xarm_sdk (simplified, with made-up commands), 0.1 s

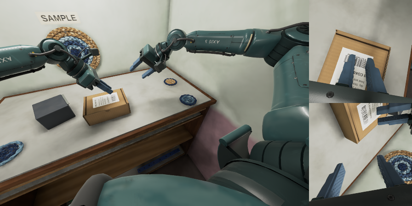R 547 -172 182, 49 57 -65, 2 75 67, 60. L 549 -26 128, 5 -55 -84, -100 -8 0, 20. Base. Camera 105 -37 395, 67 -33 -66, -44 -90 0
right.set_servo_cartesian([546.8, -171.8, 181.6, 134.5, 20.9, 158.7])
right.set_gripper_position(462)
left.set_servo_cartesian([549.0, -25.9, 127.6, -179.7, -33.3, -85.7])
left.set_gripper_position(155)
base.move(0.0, 0.0, 0.0)

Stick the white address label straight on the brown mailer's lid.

right.set_servo_cartesian([546.8, -171.7, 181.6, 134.5, 20.9, 158.7])
left.set_servo_cartesian([544.7, 10.7, 156.5, -179.7, -33.3, -85.7])
left.set_gripper_position(464)
base.move(0.1, 0.0, 0.0)
